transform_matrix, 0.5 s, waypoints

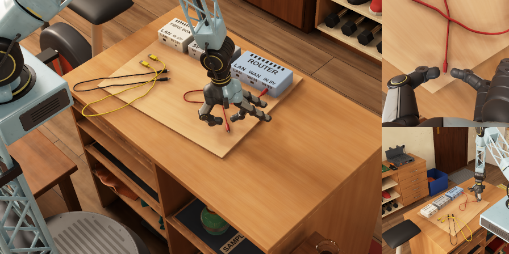R 576 -259 41, 5 -3 -100, 82 -57 6, 22, tips 0 -24 158, 30 123 159, 0 21 160, -30 123 159. Camera -302 -1198 1380, 42 54 -72, 73 -68 -8
matrix: 0.572 0.818 0.050 0.576 0.820 -0.572 -0.026 -0.259 0.007 0.056 -0.998 0.041; gripper: 0.022; thumb: 0.000 -0.024 0.158; index: 0.030 0.123 0.159; middle: 0.000 0.021 0.160; ring: -0.030 0.123 0.159

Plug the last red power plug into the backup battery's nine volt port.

matrix: 0.581 0.813 0.045 0.575 0.814 -0.580 -0.025 -0.258 0.006 0.051 -0.999 0.035; gripper: 0.021; thumb: 0.000 -0.023 0.158; index: 0.030 0.125 0.157; middle: 0.000 0.022 0.160; ring: -0.030 0.126 0.156
